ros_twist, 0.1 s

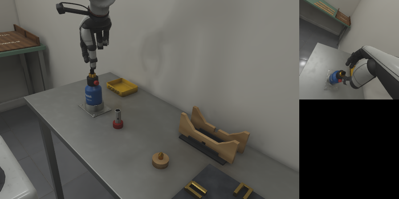R 535 201 212, 0 0 -100, 38 93 0, 45, tips 21 33 177, 33 100 178, 9 99 178, -14 57 94, -31 55 85. Base. Camera 103 -529 525, 63 60 -50, 71 -70 5

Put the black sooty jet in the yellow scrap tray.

twist: {linear: {x: -0.003, y: -0.001, z: -0.075}, angular: {x: 0.00, y: 0.00, z: 0.00}}
gripper: {position: 0.037}
thumb: {thumb_x: -0.001, thumb_y: 0.064, thumb_z: 0.000}
index: {index_x: 0.000, index_y: -0.060, index_z: 0.000}
middle: {middle_x: 0.000, middle_y: -0.053, middle_z: 0.000}
ring: {ring_x: 0.000, ring_y: 0.000, ring_z: 0.000}
little: {little_x: 0.000, little_y: 0.000, little_z: 0.000}
cmd_vel: {linear: {x: 0.000, y: 0.000}, angular: {z: 0.00}}
